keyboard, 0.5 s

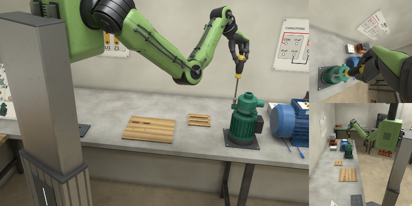R 378 371 1135, 20 94 -26, 78 0 63, 24, tips 15 27 124, 23 66 125, 6 67 125, -10 43 55. Base. Camera 767, 1 46 89, 100 -2 0

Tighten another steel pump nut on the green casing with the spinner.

> f4 x15
